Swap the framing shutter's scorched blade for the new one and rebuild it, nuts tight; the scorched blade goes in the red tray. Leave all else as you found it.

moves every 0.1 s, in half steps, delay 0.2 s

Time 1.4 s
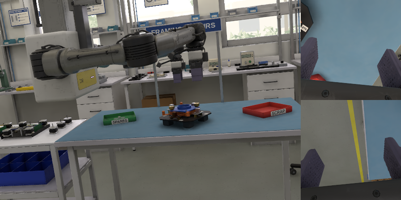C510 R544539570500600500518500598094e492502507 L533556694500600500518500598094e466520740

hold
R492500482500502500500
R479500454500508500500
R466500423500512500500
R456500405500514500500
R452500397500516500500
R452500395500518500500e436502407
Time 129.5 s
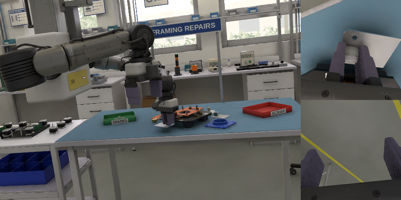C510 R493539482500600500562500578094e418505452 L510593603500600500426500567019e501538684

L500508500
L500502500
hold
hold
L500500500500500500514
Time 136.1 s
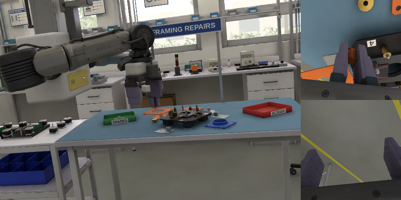C510 R493539482500600500562500578094e418505452 L496577641500600500594500533012e485519721

L478556512500586500500e494510504
L484572508500566500500
L490572504500540500500
L496558502498518500500
L500538502
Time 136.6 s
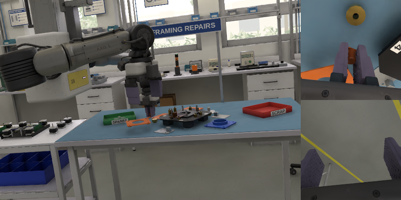C510 R493539482500600500562500578094e418505452 L490591644500600500591501459012e483522722

L500524502
L500510500500500500500
hold
hold
hold
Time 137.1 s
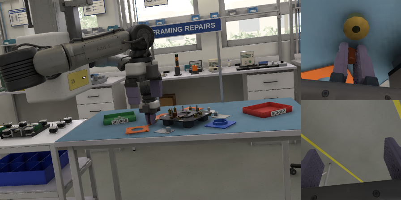C510 R493539482500600500562500578094e418505452 L490599644500600500590500456012e483526721

L500500500500500500516
hold
hold
hold
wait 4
L502484498500498500505
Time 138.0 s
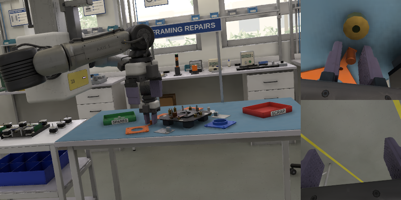C510 R493539482500600500562500578094e418505452 L490599644500600500590500456028e483526721

L504456496500492500500
L510442490500468500500
L522448480500434500500
L529464469500408500500e523496476
L533474465500398500500e527498471
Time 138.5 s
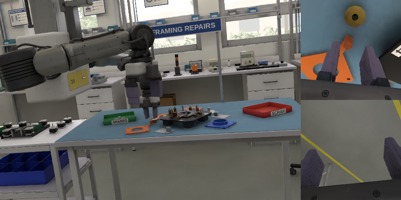C510 R493539483500600500562500578094e418505452 L491590643500600500596500471033e483524722

L535480465500396500500
L535484467500394502500
L533486467500394502500
L533484465500394500500
L533484467500396500500
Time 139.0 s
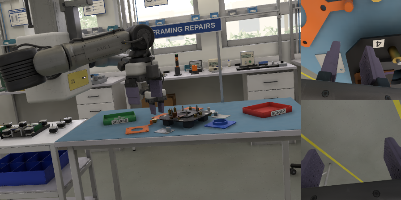C510 R493539483500600500562500578094e418505452 L500584634500600500581501559033e489525715

L533484467500396500500e521506466
L535484467500394500500e521506464
L537484465500394500500e521506464
L533486467500394500500
L533484467500396500500
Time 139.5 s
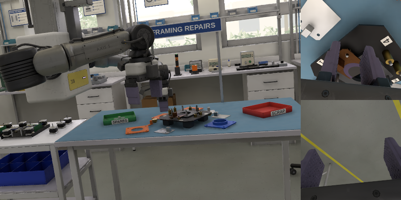C510 R493539482500600500562500578094e418505452 L509580625500600500499500600033e494527706

L529486471500408500500
L523490476500430500500
L512494486500456500500
hold
L502500500500496500500
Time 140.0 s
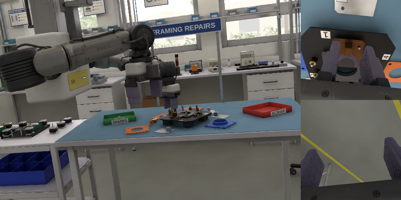C510 R493539482500600500562500578094e418505452 L516576617500600500428500570033e498530698

hold
hold
L508510510
L516524518
L516536520
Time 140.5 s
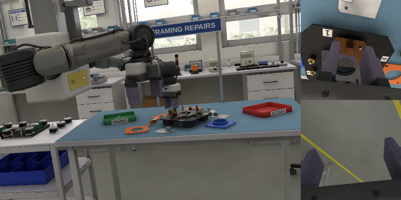C510 R493539482500600500562500578094e418505452 L517576617500600500426500567033e498530697

L512538514e494508506
L506532508
L504522504
L500512500
hold
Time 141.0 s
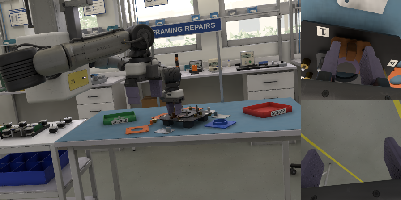C510 R493539482500600500562500578094e418505452 L520585621500600500426500567033e496533699

L500500500
L500500500500500500467
hold
L500500500
hold
hold
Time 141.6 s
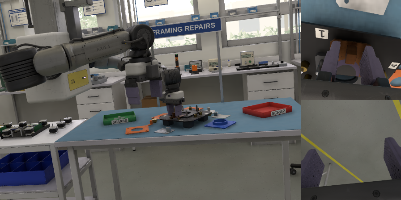C510 R493539482500600500562500578094e418505452 L520586621500600500426500567033e496533699

hold
hold
hold
L500498500
L500492500
L500484500
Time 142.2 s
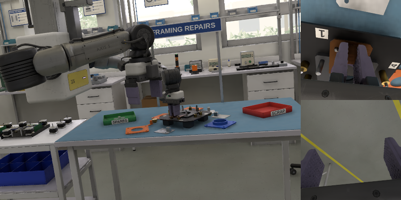C510 R493539482500600500562500578094e418505452 L520586621500600500426500567013e496533699

L500476500
L500470500
L500464500
L500460500
L500454500
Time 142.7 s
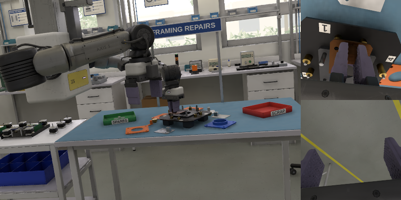C510 R493539482500600500562500578094e418505452 L520580621500600500426500567013e497531699

L502456500
L500472500
L500490500
hold
L500500500
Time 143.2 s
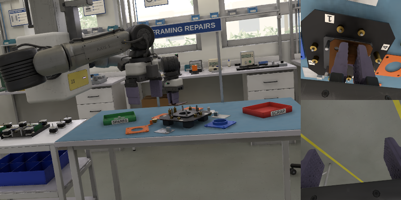C510 R493539482500600500562500578094e418505452 L520571621500600500426500567013e498527700

hold
B506500500
B516499500
B529499500
B540500500
B550500500
B557499499
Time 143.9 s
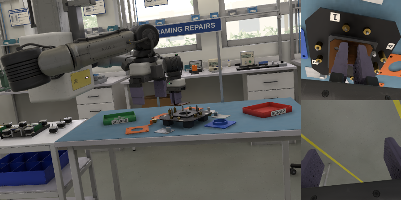C510 R498539481500600500562500578094e424505450 L525571619500600500426500567013e504527698

B563499499
B567499499
B568499500
B568499500
B565499500
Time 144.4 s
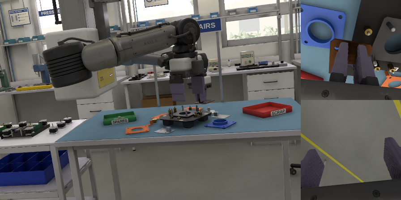C510 R528539475500600500563500578094e453505445 L555571613500600500426500567013e533527692

B560499500
B553500500
B543500500
B533499499
B522499499
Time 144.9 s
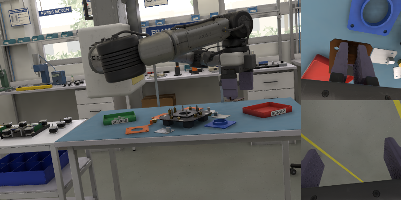C510 R561539468500600500563500578094e486505438 L588571607500600500426500567013e566527686

B511500500
hold
hold
hold
hold
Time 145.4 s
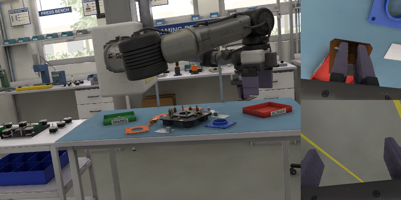C510 R571539466500600500563500578094e496505436 L598571605500600500426500567013e576527683

hold
hold
hold
hold
hold
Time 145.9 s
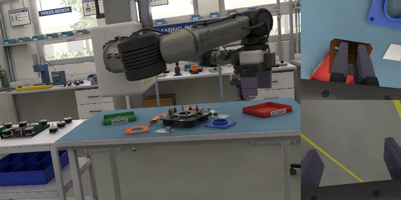C510 R571539466500600500563500578094e495505436 L598571605500600500426500567013e576527684

hold
L518506516
L537514533500498500500
L555520551500496500500
L567522559500496500500
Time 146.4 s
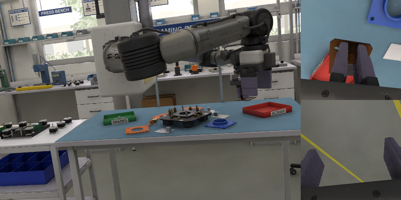C510 R571539466500600500563500578094e496505436 L599571606500600500426500567013e576527684

L571524564500496500500
L571524562500496498500
L571526562500496498500
L567524559
L553518547500498500500
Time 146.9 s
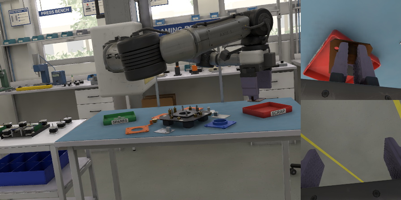C510 R571539466500600500563500578094e496505436 L616577620499600500423500564013e572528690

L535512533e500494502
L518506514500498498500
hold
L500500500
hold
